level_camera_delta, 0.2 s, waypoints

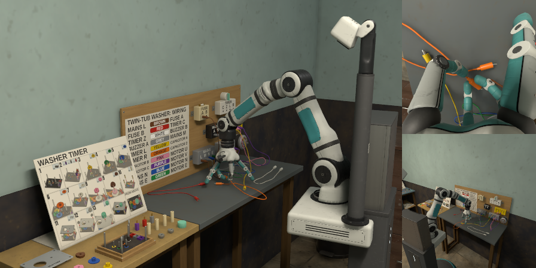R 119 696 2124, 1 100 -7, -25 7 97, 20, tips 0 -16 132, 105 -34 136, 12 13 133, -13 14 133, -104 -34 137. Base. Camera 721, 0 22 97, 100 0 0

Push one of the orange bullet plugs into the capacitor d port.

R500481500500500500499t500499502i508497493m496502500r504501500l491497493 B500500500
